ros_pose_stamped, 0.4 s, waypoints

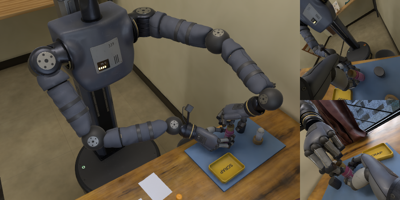R 571 240 54, 23 93 -30, 97 -24 0, 26, tips 16 25 124, 24 66 126, 6 66 125, -10 43 56, -22 41 51. L 571 245 105, 0 0 -100, 94 35 -1, 35, tips 15 -21 124, 23 -72 125, 6 -72 126, -10 -40 66, -22 -39 59. Base. Camera 976 -410 914, -60 42 -67, 61 79 -5
right_pose: {position: {x: 0.5707, y: 0.2398, z: 0.0544}, orientation: {x: -0.636, y: -0.495, z: -0.466, w: 0.365}}
right_gripper: {position: 0.0259}
right_thumb: {thumb_x: 0.0158, thumb_y: 0.0250, thumb_z: 0.1241}
right_index: {index_x: 0.0241, index_y: 0.0657, index_z: 0.1256}
right_middle: {middle_x: 0.0060, middle_y: 0.0662, middle_z: 0.1253}
right_ring: {ring_x: -0.0103, ring_y: 0.0428, ring_z: 0.0556}
right_little: {little_x: -0.0220, little_y: 0.0415, little_z: 0.0509}
left_pose: {position: {x: 0.5706, y: 0.2450, z: 0.1049}, orientation: {x: -0.572, y: -0.820, z: 0.002, w: 0.001}}
left_gripper: {position: 0.0353}
left_thumb: {thumb_x: 0.0146, thumb_y: -0.0214, thumb_z: 0.1243}
left_index: {index_x: 0.0234, index_y: -0.0716, index_z: 0.1253}
left_middle: {middle_x: 0.0065, middle_y: -0.0717, middle_z: 0.1256}
left_ring: {ring_x: -0.0101, ring_y: -0.0403, ring_z: 0.0661}
left_little: {little_x: -0.0215, little_y: -0.0389, little_z: 0.0595}
base: {forward: 0.0000, left: 0.0000, turn_left: 0.000}

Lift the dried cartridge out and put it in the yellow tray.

right_pose: {position: {x: 0.5710, y: 0.2391, z: 0.0505}, orientation: {x: -0.638, y: -0.494, z: -0.464, w: 0.365}}
right_gripper: {position: 0.0113}
right_thumb: {thumb_x: 0.0186, thumb_y: 0.0609, thumb_z: 0.1101}
right_index: {index_x: 0.0209, index_y: 0.0448, index_z: 0.1177}
right_middle: {middle_x: 0.0053, middle_y: 0.0501, middle_z: 0.1191}
right_ring: {ring_x: -0.0106, ring_y: 0.0423, ring_z: 0.0561}
right_little: {little_x: -0.0213, little_y: 0.0407, little_z: 0.0518}
left_pose: {position: {x: 0.5717, y: 0.2444, z: 0.1045}, orientation: {x: -0.567, y: -0.824, z: 0.002, w: 0.001}}
left_gripper: {position: 0.0190}
left_thumb: {thumb_x: 0.0147, thumb_y: -0.0292, thumb_z: 0.1243}
left_index: {index_x: 0.0234, index_y: -0.0626, index_z: 0.1254}
left_middle: {middle_x: 0.0065, middle_y: -0.0609, middle_z: 0.1256}
left_ring: {ring_x: -0.0101, ring_y: -0.0403, ring_z: 0.0662}
left_little: {little_x: -0.0213, little_y: -0.0388, little_z: 0.0594}
base: {forward: 0.0001, left: 0.0000, turn_left: -0.001}
